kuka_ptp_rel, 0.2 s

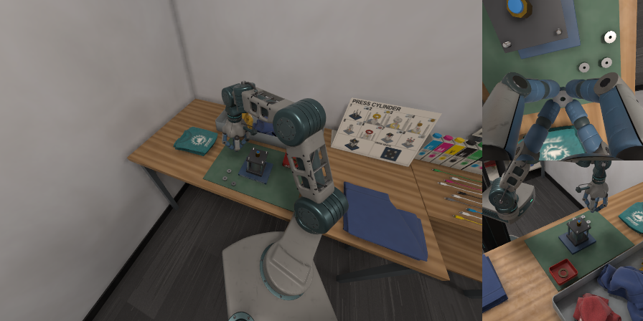R joints 46 -72 29 78 1 73 -64, 574 74 178, 1 0 -100, 1 100 0, 18, tips 0 -18 157, 18 0 157, 0 18 157, -18 0 157. Torso joints 585. Base. Camera 16 149 733, 64 -12 -76, -18 -98 0

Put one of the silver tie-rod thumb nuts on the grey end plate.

PTP_REL {A1 3.02, A2 -1.73, A3 -3.61, A4 2.97, A5 -1.36, A6 0.59, A7 -20.25}
GRIP(2.8)
